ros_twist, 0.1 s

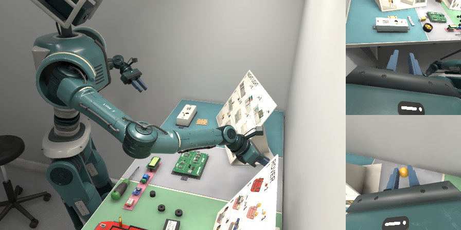R 708 -316 102, 79 2 -61, 2 -100 0, 23. L 293 370 138, 59 -58 -57, -70 -71 1, 27. Base. Camera 275 -1148 732, 11 89 -45, 99 -12 -1

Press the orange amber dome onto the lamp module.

right_twist: {linear: {x: -0.054, y: 0.162, z: 0.169}, angular: {x: 0.01, y: -0.01, z: 0.38}}
right_gripper: {position: 0.000}
left_twist: {linear: {x: 0.000, y: 0.000, z: 0.000}, angular: {x: 0.00, y: 0.00, z: 0.00}}
left_gripper: {position: 0.027}
cmd_vel: {linear: {x: 0.000, y: 0.000}, angular: {z: 0.00}}
